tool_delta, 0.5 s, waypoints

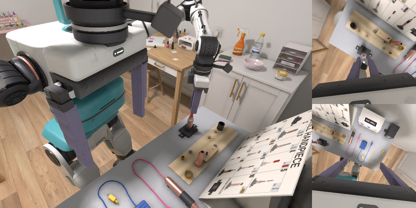R -63 232 219, 0 100 0, -52 0 -85, 128. L 174 449 564, 0 100 0, -11 0 -99, 26. Base. Camera 588, 2 61 79, 100 -4 0

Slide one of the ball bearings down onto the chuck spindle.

L501516421500500500501
